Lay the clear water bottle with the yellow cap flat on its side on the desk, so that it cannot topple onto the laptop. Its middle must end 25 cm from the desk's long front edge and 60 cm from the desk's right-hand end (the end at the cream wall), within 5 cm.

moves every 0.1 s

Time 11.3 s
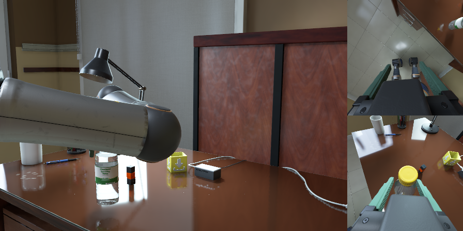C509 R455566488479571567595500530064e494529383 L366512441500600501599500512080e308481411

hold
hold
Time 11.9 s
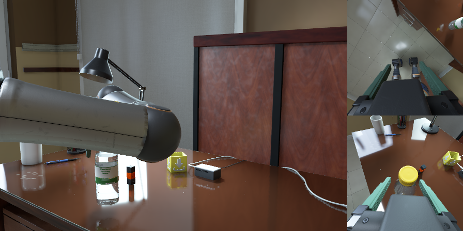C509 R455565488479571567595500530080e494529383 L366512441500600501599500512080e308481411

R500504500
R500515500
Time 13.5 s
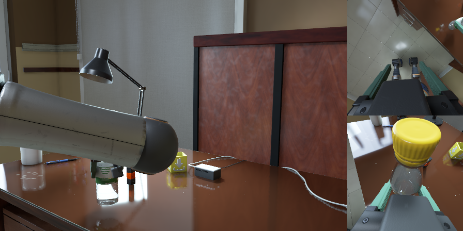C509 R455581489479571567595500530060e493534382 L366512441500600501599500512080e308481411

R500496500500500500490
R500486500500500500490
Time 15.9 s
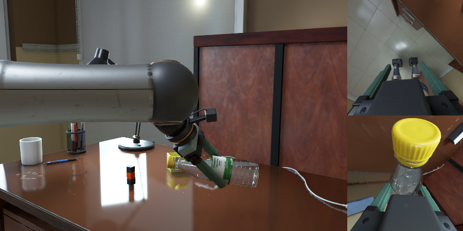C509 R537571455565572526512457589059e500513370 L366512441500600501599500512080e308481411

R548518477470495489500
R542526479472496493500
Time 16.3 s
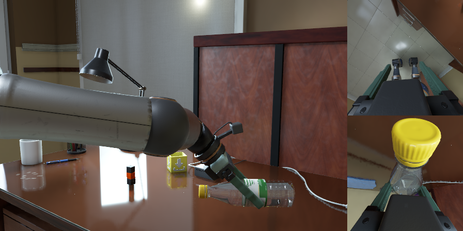C509 R554584446570571501504494600059e497526377 L366512441500600501599500512080e308481411

R510533494490498499500
R503526498
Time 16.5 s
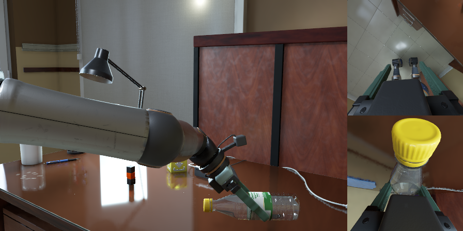C509 R556591445570571498503500600059e495531380 L366512441500600501599500512080e308481411

R500517501
R499512501
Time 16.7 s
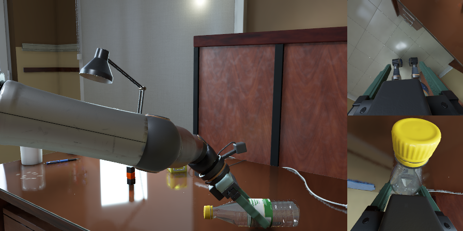C509 R556594445570571498503500600059e494533381 L366512441500600501599500512080e308481411

R498510500
R499506500
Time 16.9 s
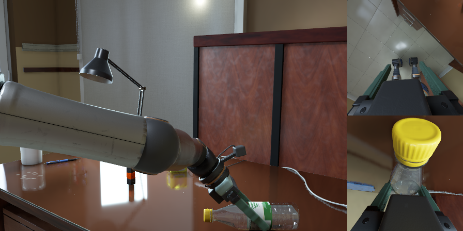C509 R556595445571571498503499600059e494534381 L366512441500600501599500512080e308481411

R499504500
hold
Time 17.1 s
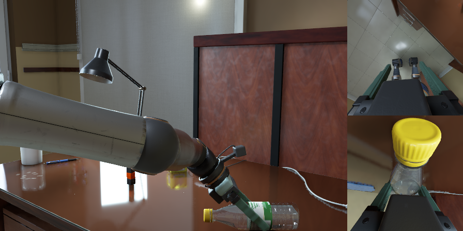C509 R556595445571571498503499600059e494534381 L366512441500600501599500512080e308481411

hold
R499502500
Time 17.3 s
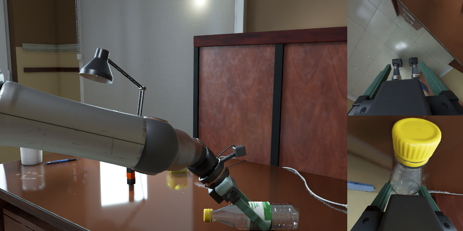C509 R556595445571571498503499600059e494534381 L366512441500600501599500512080e308481412

R499502500499500500521
R499501500
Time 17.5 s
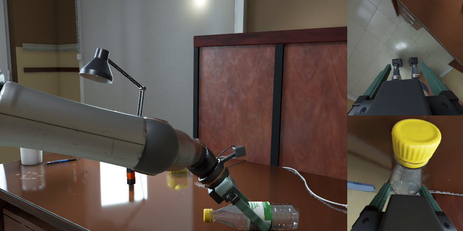C509 R556596445571571498503500600068e494534381 L366512441500600501599500512080e308481412

hold
hold
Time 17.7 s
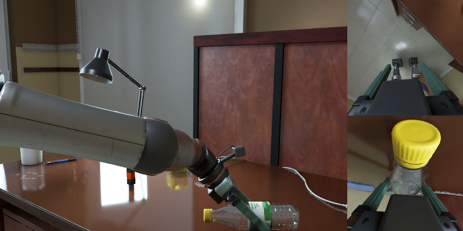C509 R556596445571571498503500600080e494534381 L366512441500600501599500512080e308481411

R499498500
R494488500
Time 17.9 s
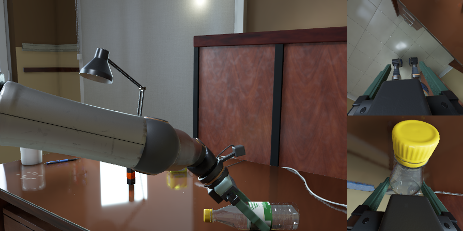C509 R555595445571571498503500600080e494534381 L366512441500600501599500512080e308481411

R487476500
R481464501
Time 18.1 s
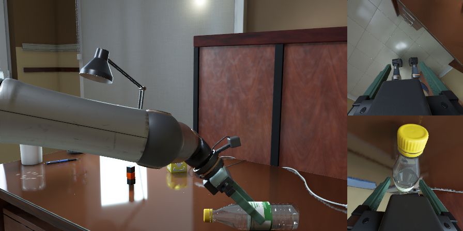C509 R553590446571571498503500600080e495531379 L366512441500600501599500512080e308481411

R477457501
R476456501
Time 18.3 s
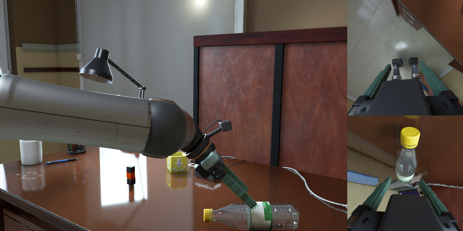C509 R547578446571570498503500600080e497526377 L366512441500600501599500512080e308481411

R479461500
R484469500
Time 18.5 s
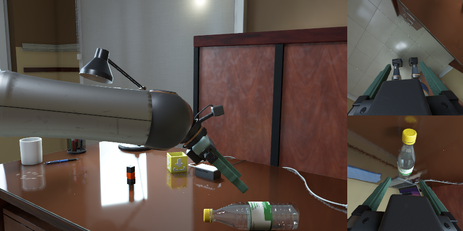C509 R543572446571570498503500600080e498523376 L366512441500600501599500512080e308481411

R489478500
R494488501
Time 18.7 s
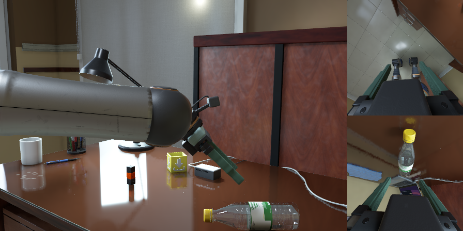C509 R540567446571571498503500600080e498522376 L366512441500600501599500512080e308481411

hold
hold
R500501500
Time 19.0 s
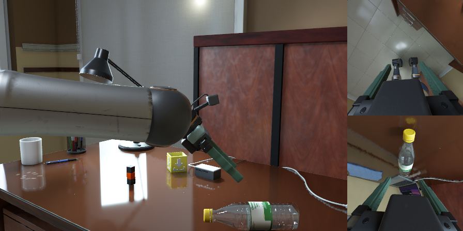C509 R540566446571571498503501600080e498522376 L366512441500600501599500512080e308481411

R500501500501500500500
hold
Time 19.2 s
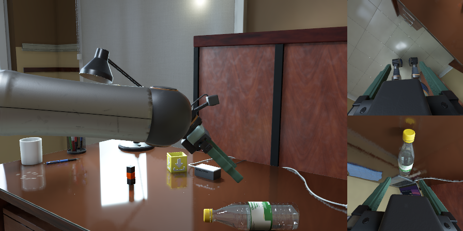C509 R540566446571571498503500600080e498522376 L366512441500600501599500512080e308481411

R500500500
hold
